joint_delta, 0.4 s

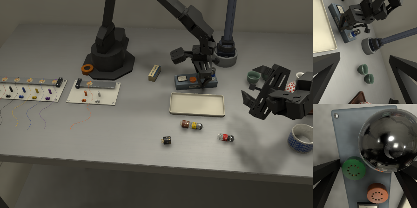R joints 74 16 109 4 57 151, 151 -101 24, -6 -2 -100, 98 19 -6, 66. L joints 39 54 35 64 117 138, 333 35 177, -86 -33 -39, -50 35 79, 66. Camera 1031 -169 786, -69 -8 -72, -10 100 -2

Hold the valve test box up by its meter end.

R500502500500500500488
